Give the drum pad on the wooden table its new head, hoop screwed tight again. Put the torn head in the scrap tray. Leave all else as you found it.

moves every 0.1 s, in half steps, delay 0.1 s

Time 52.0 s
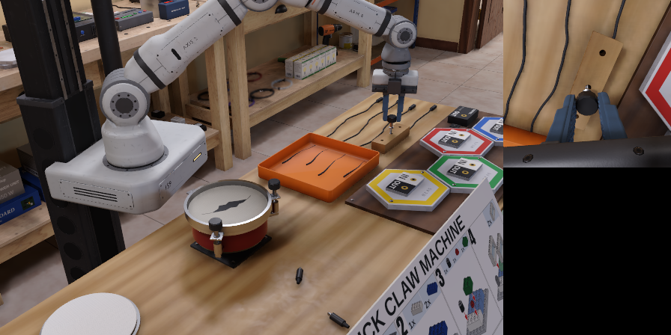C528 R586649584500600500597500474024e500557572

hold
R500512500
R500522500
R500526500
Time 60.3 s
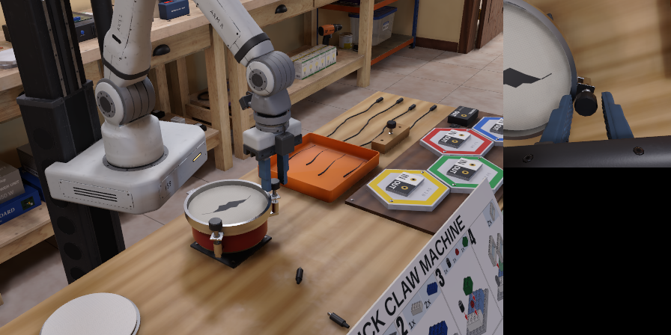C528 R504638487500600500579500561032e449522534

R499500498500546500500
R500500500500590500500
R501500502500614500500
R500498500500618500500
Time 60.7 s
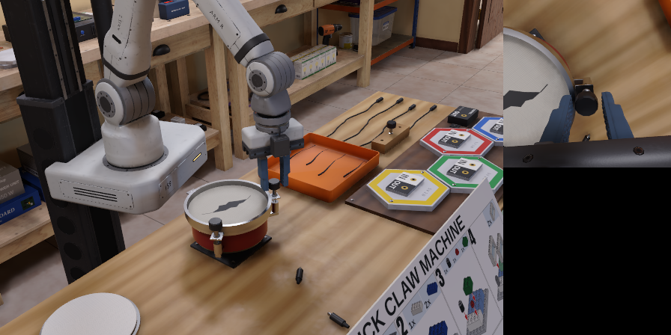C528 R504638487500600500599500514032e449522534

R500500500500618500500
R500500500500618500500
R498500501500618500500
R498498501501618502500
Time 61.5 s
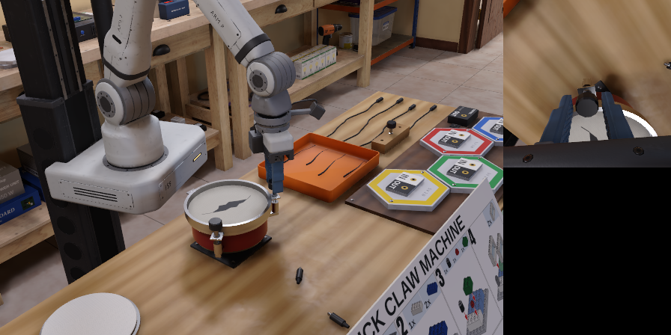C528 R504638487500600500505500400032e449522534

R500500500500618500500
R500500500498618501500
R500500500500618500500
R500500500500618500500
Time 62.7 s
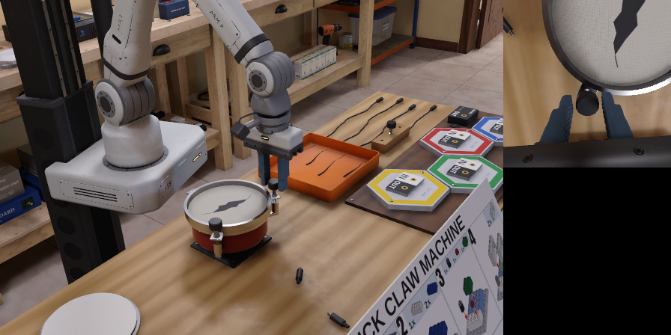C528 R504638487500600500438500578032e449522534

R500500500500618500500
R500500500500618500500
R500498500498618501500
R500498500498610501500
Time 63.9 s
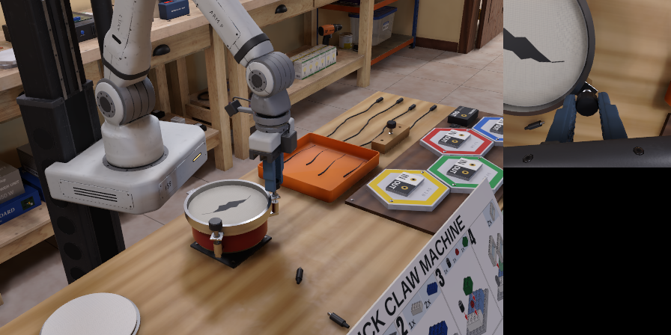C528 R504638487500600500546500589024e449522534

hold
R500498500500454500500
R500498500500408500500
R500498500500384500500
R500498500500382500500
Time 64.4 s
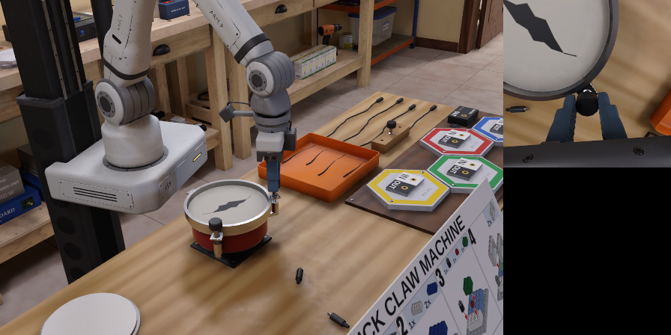C528 R504638487500600500496500600024e448522534

R500498500502382499500
R500498500502382499500
R500498500500382500500
R500498500500382500500
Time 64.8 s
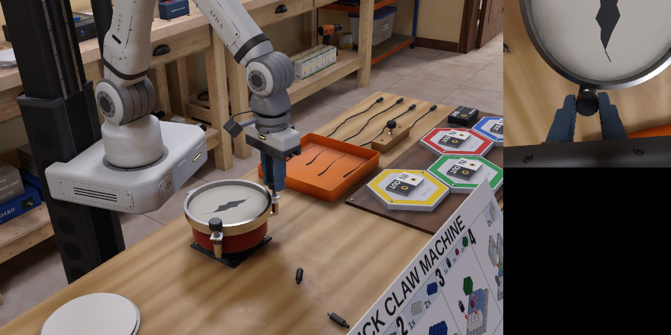C528 R504638487500600500423500564024e448522534

R500498500500382500500
R500498500500382500500
R500498500500382500500
R500498500500382500500
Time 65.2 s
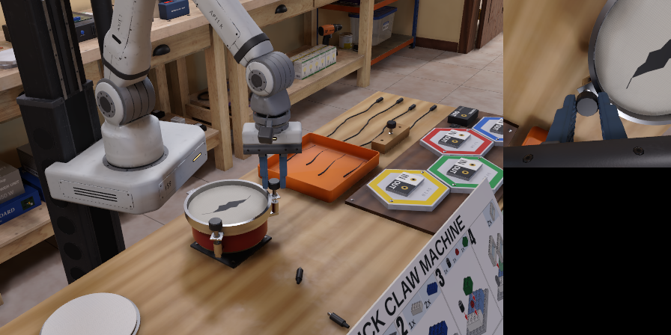C528 R504638487500600500401500486024e448522534

R500498500500382500500
R500498500500382500500
R500498500500382500500
R500498500500382500500
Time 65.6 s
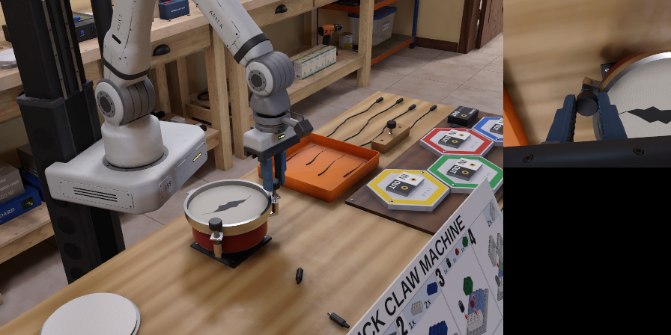C528 R504638487500600500444500417024e448522534

R500498500500382500500
R500498500500384500500
R500498500500384500500
R500498500500382500500
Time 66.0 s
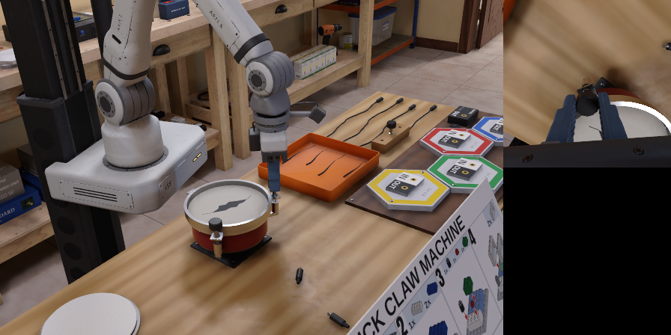C528 R504638487500600500523500403024e448522534

R500498500500382500500
R500498500500382500500
R500498500500382500500
R500498500500382500500
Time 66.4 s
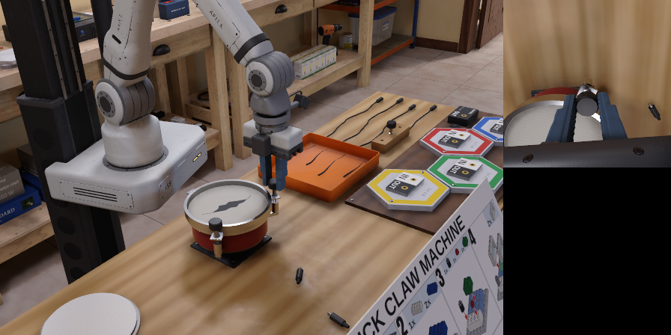C528 R504638487500600500588500452024e448522534

R500498500500382500500
R500498500500382500500
R500498500500382500500
R500498500500390500510
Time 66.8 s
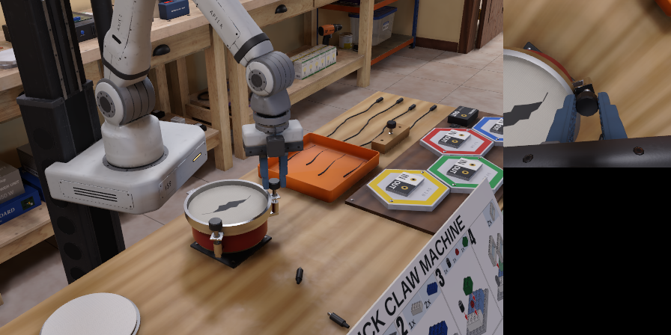C528 R504638487500600500595500533024e448522534

R500498500500428500508
hold
hold
R500500500500508500500
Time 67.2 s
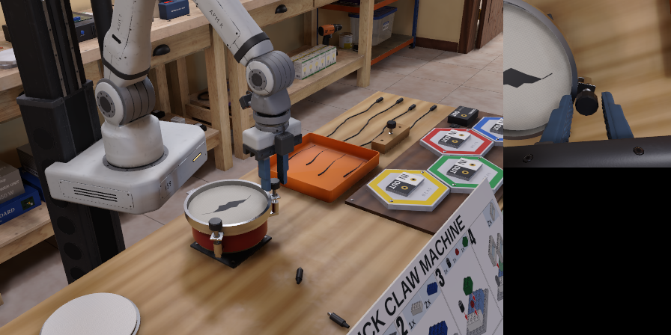C528 R504638487500600500580500561032e448522534

R500500500500546500500
R500500500500588500500
R500500500500612500500
R500500500500618500500
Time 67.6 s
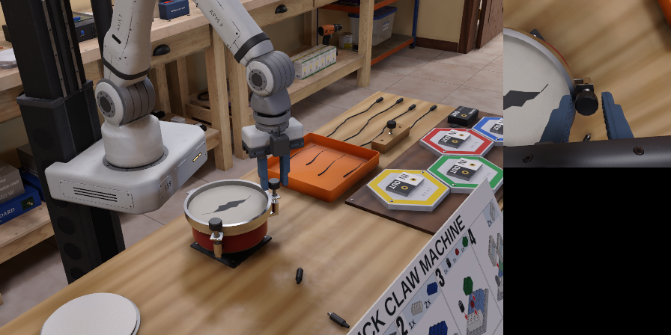C528 R504638487500600500599500514032e448522534

R500500500500618500500
R500500500500618500500
R500498500500618500500
R500498500501618502500
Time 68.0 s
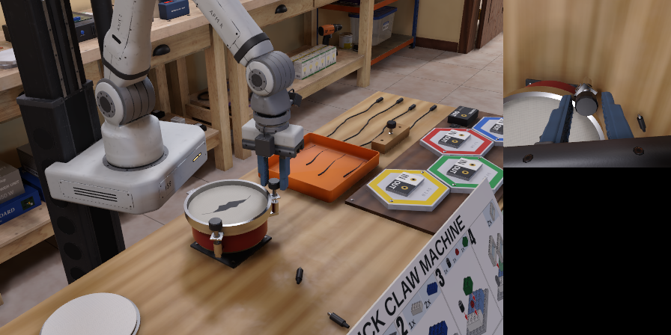C528 R504638487500600500576500436032e448522534

R500500500501618502500
R500500500500618500500
R500500500500618500500
R498498501500618500500
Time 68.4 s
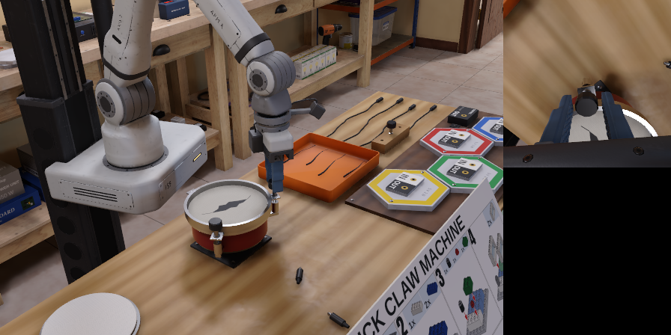C528 R504638487500600500503500400032e448522534

R500500500500618500500
R500500500498618501500
R501500502500618500500
R501500502500618500500
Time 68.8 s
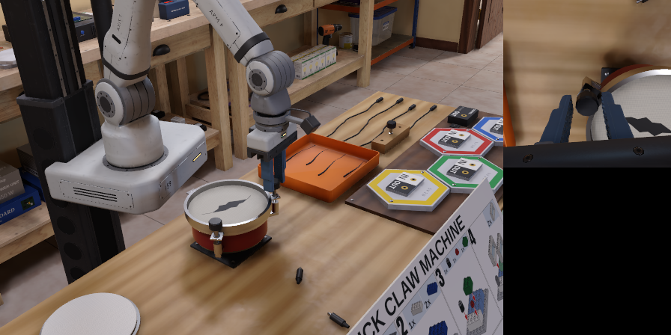C528 R504638487500600500428500430032e448522534

R500500500500618500500
R500500500500618500500
R500500500500618500500
R498498501500618500500
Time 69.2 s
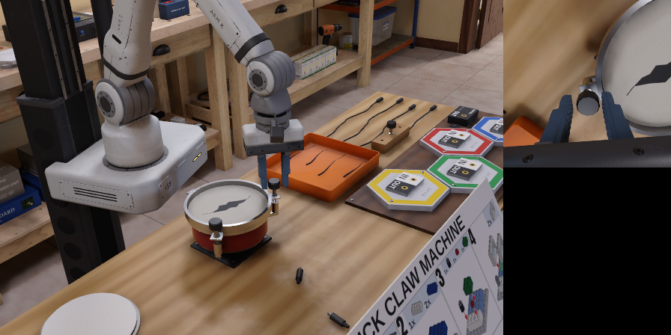C528 R504638487500600500400500507032e448522534

R498498501500616500500
R500500500500618500500
R500500500500618500500
R500500500500618500500
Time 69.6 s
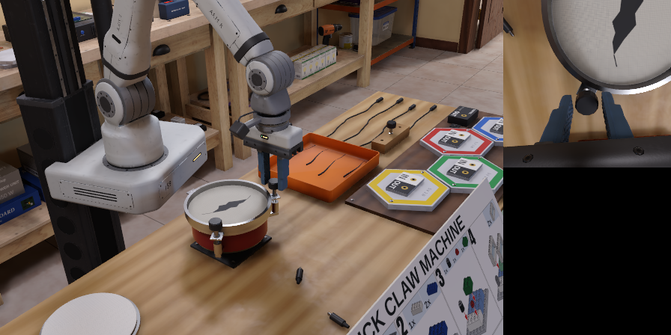C528 R504638487500600500438500579032e448522534

R500500500500618500500
R500500500500618500500
R500500500500618500500
R500498500498610501500
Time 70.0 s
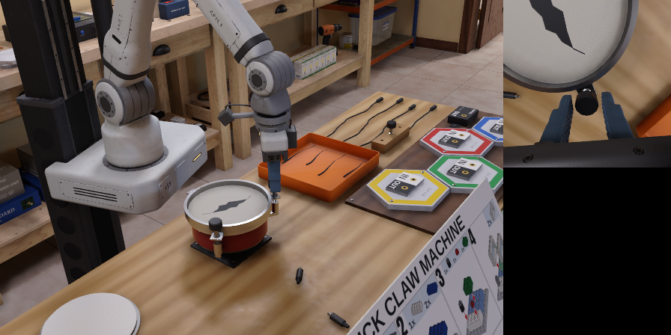C528 R504638487500600500517500599032e448522534

R500498500500570500500
R500500500500528500500
hold
R500500500500500500468
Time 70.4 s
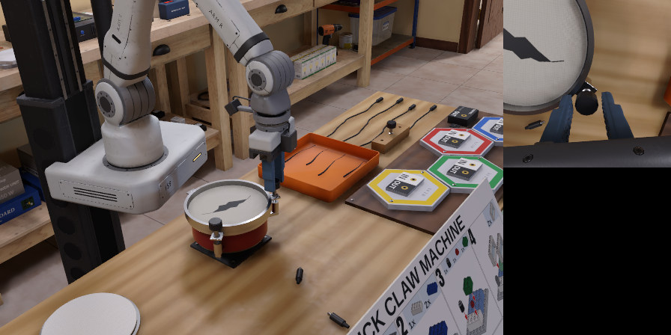C528 R504638487500600500547500588032e448522534

hold
hold
hold
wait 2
R500500500500454500500
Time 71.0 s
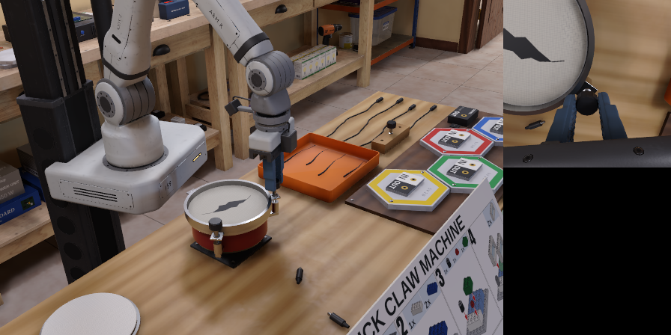C528 R504638487500600500547500588024e448522534

R500500500500408500500
R500500500500384500500
R500500500500382500500
R500500500500382500500
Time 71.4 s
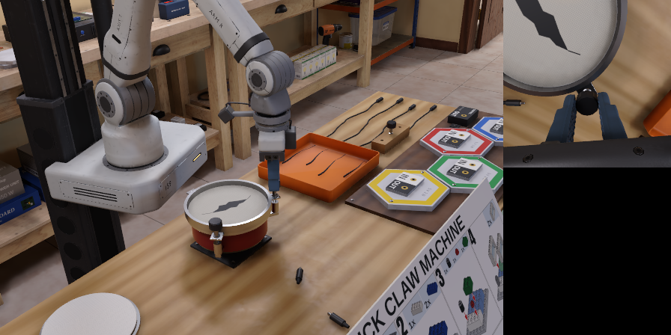C528 R504638487500600500487500599024e448522534

R500500500500382500500
R500500500500382500500
R500500500500382500500
R500500500500382500500
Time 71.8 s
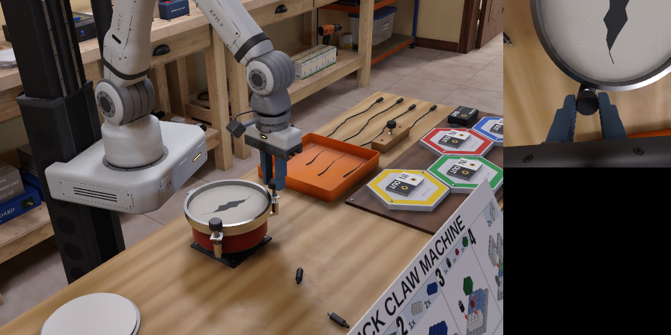C528 R504638487500600500417500556024e448522534

R500500500500382500500
R500500500500382500500
R500500500500382500500
R500500500502382499500
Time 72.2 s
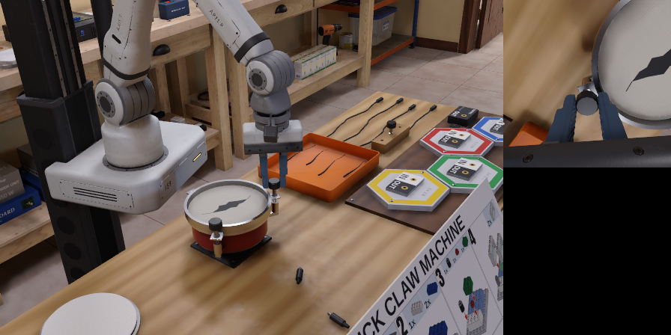C528 R504638487500600500403500477024e448522534

R500500500502382499500
R500500500500382500500
R502500499500382500500
R502500499500382500500
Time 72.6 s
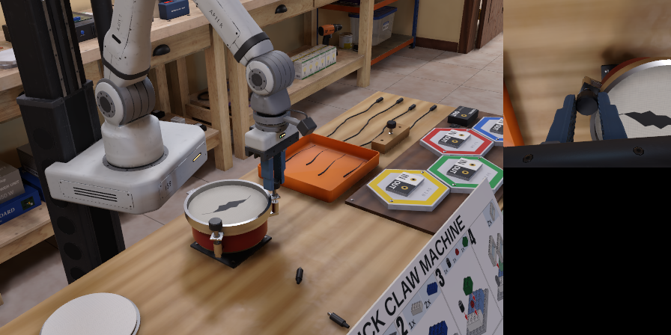C528 R504638487500600500452500412024e448522534

R502500499502382499500
R502500499502382499500
R502500499500384500500
R501500502500382500500
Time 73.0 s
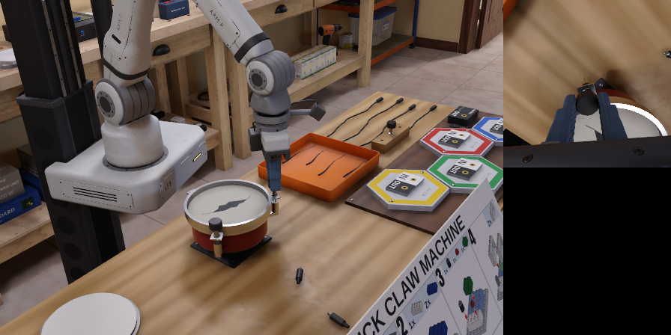C528 R504638487500600500533500406024e448522534

R501500502502382499500
R501500502502382499500
R501500502502382499500
R501500502502382499500
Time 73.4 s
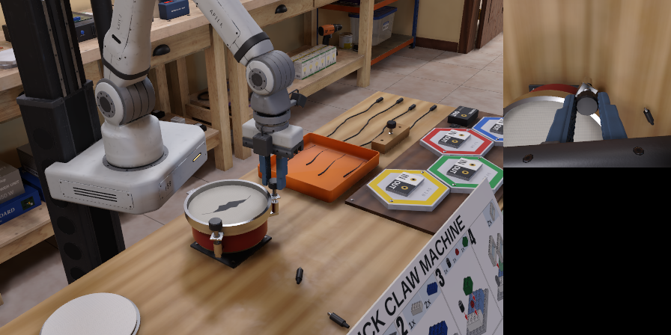C528 R504638487500600500592500461024e448522534

R501500502502382499500
R501500502500382500500
R501500502500390500510
R501502502502428499508
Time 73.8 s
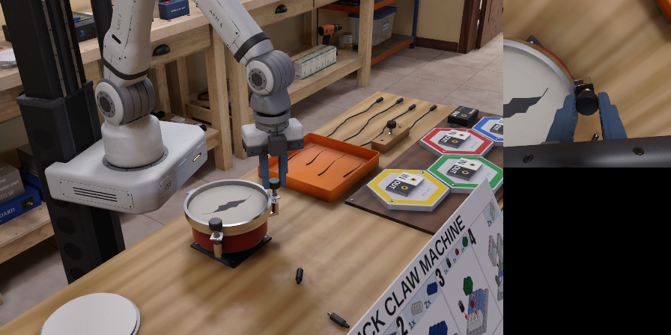C528 R504638487500600500591500542024e448521534

hold
R499500498500496500500
R499498498500508500500
R500498500500546500500
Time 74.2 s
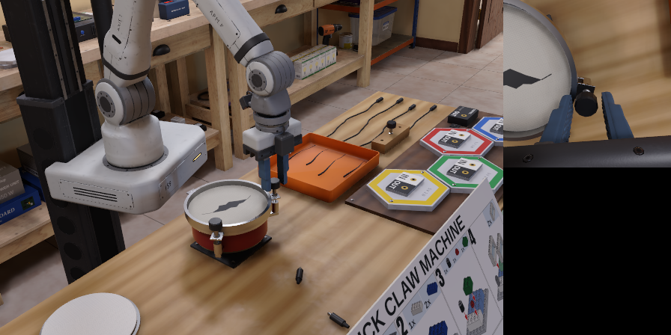C528 R504638487500600500580500560032e448522534

R500500500500590500500
R500500500500614500500
R500500500500618500500
R500500500501618502500
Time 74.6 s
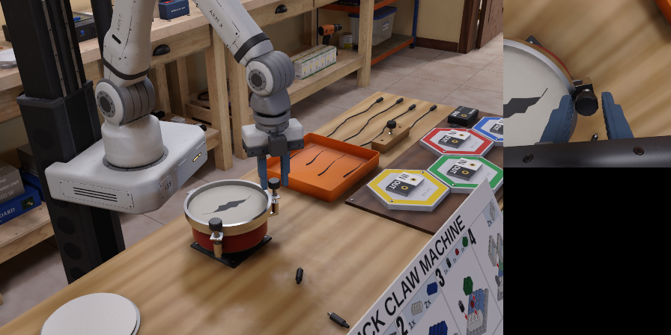C528 R504638487500600500600500502032e448522534

R500500500501616502500
R500500500498616501500
R500498500498618501500
R501498502500618500500
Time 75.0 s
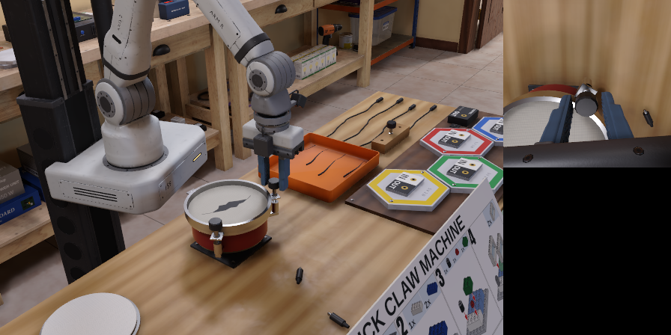C528 R504638487500600500569500428032e448522534

R500500500500618500500
R498500501500618500500
R498500501500618500500
R500500500500618500500
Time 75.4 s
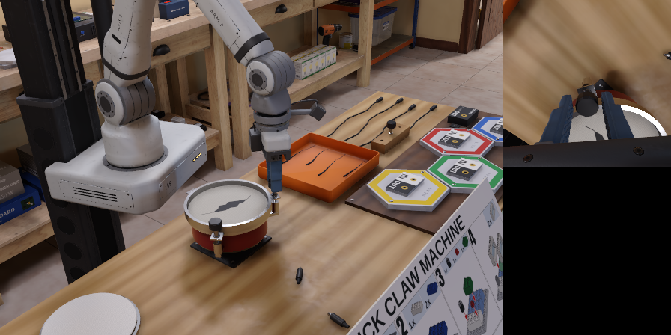C528 R504638487500600500493500400032e448522534

R500500500500618500500
R500500500500618500500
R500500500500618500500
R500500500500618500500
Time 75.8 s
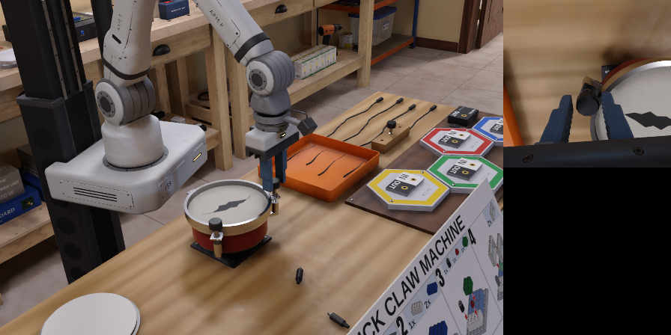C528 R504638487500600500421500439032e448522534

R500500500500618500500
R500498500500618500500
R500498500500618500500
R500500500500618500500
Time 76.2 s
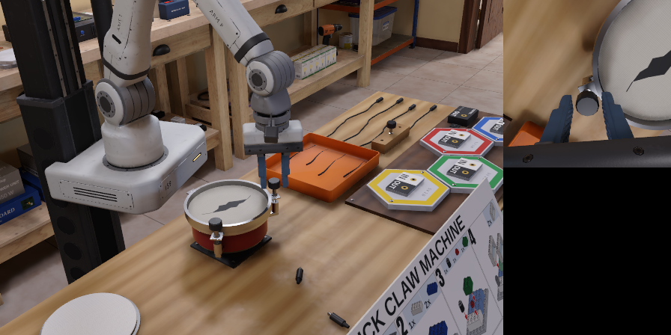C528 R504638487500600500402500518032e448522534

R500500500500618500500
R500500500500618500500
R500500500500618500500
R500500500500618500500
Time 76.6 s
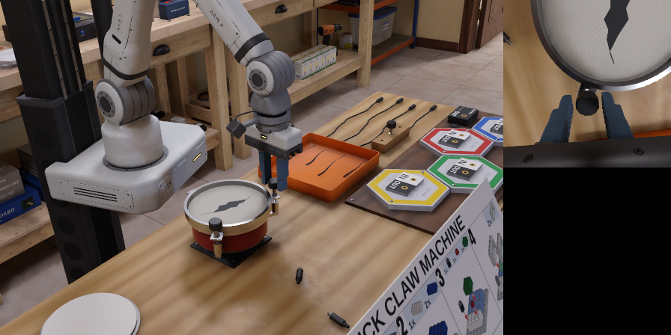C528 R504638487500600500447500585032e448522534

R500500500500618500500
R500498500498618501500
R500498500498610501500
R500500500500570500500
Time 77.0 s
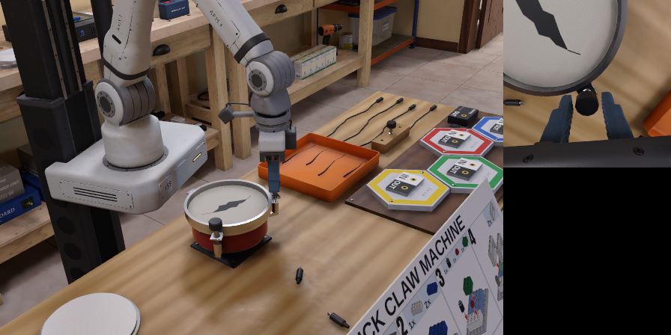C528 R504638487500600500527500596032e448522534

R500500500500528500500
hold
R500500500500500500468
R498500501
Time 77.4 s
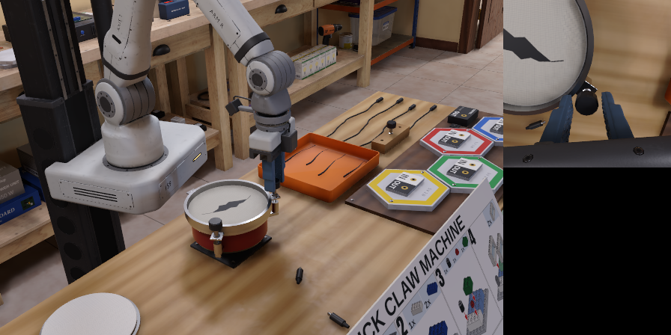C528 R504638487500600500547500588032e448522534

hold
hold
hold
hold
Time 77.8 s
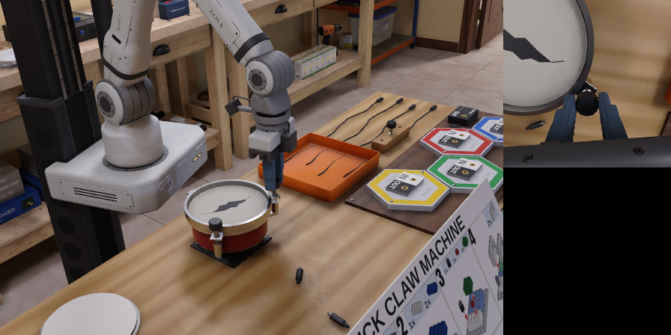C528 R504638487500600500547500588024e448522534

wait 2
R500500500500454500500
R500500500500406500500
R500500500500384500500
R500500500500382500500
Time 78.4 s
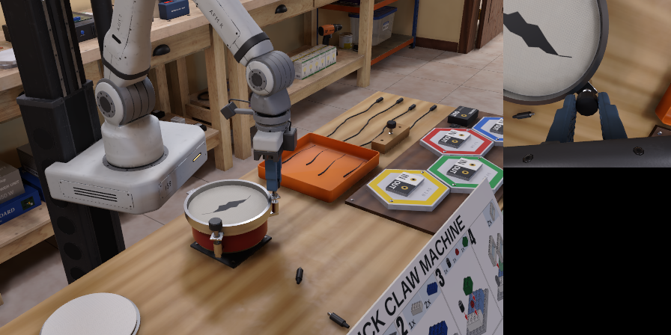C528 R504638487500600500508500600024e448522534

R500500500500382500500
R500500500500382500500
R500500500500382500500
R500500500500382500500
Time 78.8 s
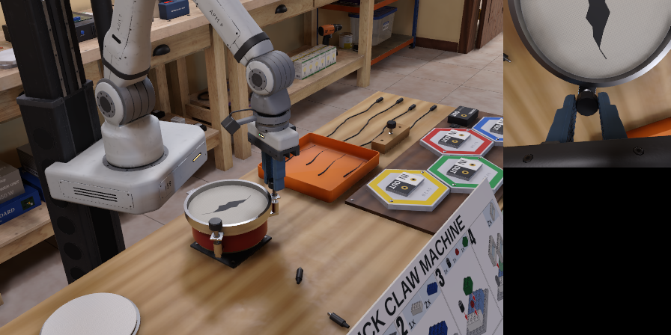C528 R504638487500600500431500573024e448522534

R500500500502382499500
R500500500502382499500
R500500500500382500500
R500498500500382500500
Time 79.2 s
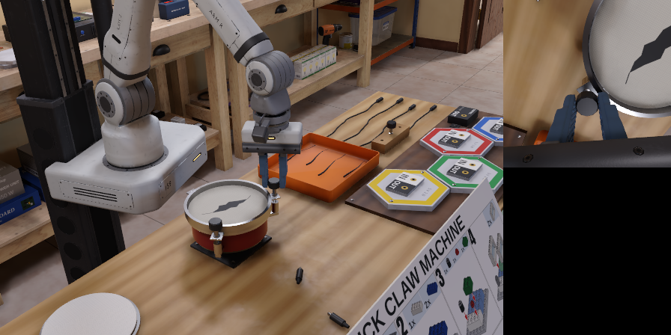C528 R504638487500600500400500498024e448522534

R500498500500382500500
R500498500500382500500
R500498500500382500500
R500498500500382500500
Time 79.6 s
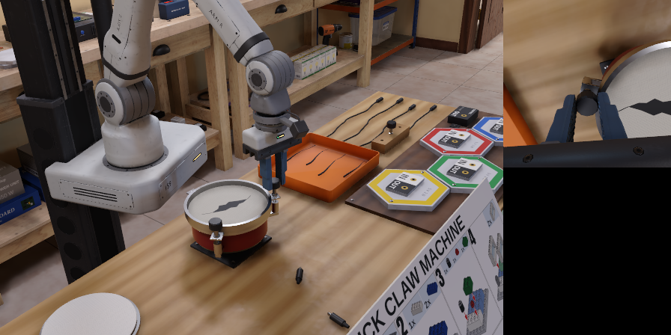C528 R504638487500600500435500424024e448522534

R500498500500382500500
R500498500500382500500
R500498500500382500500
R500498500500382500500
